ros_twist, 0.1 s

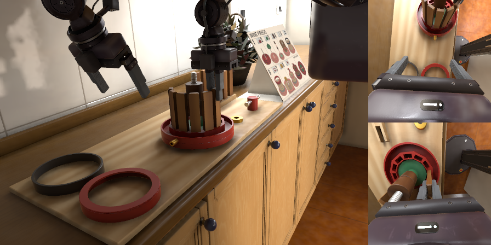R 388 -35 145, 0 -1 -100, -100 -1 0, 11. L 478 207 217, 0 -46 -89, -100 -1 0, 110. Base. Camera 12 644 360, 55 -76 -35, -83 -56 -7

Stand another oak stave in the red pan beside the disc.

right_twist: {linear: {x: -0.005, y: 0.002, z: -0.010}, angular: {x: 0.00, y: 0.00, z: 0.00}}
right_gripper: {position: 0.027}
left_twist: {linear: {x: 0.000, y: 0.000, z: 0.000}, angular: {x: 0.00, y: 0.00, z: 0.00}}
left_gripper: {position: 0.110}
cmd_vel: {linear: {x: 0.000, y: 0.000}, angular: {z: 0.00}}
